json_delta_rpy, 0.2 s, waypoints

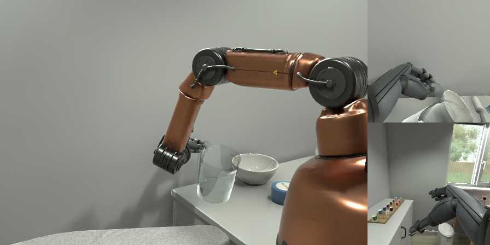R 479 72 1178, 49 66 -57, 87 -34 35, 81, tips 13 -10 103, 18 89 104, 3 90 105, -11 90 102. L 25 678 953, 99 0 -17, 1 -99 10, 3, tips 8 -33 102, 18 -45 103, 4 -51 105, -11 -55 103. Camera -982 -736 1632, 52 79 -33, 84 -54 4

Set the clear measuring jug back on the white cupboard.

{"right": {"position": {"x": 0.1, "y": -0.5, "z": 0.0}}, "left": {"position": {"x": 0.6, "y": -1.2, "z": 13.5}, "rotation": {"roll": -0.1, "pitch": 0.5, "yaw": 6.5}, "grip": 0.00, "thumb": {"thumb_x": 13.4, "thumb_y": -36.1, "thumb_z": -24.0}, "index": {"index_x": -1.9, "index_y": 16.2, "index_z": -8.6}, "middle": {"middle_x": 0.4, "middle_y": 11.8, "middle_z": -5.5}, "ring": {"ring_x": 1.4, "ring_y": 12.2, "ring_z": -3.7}}}
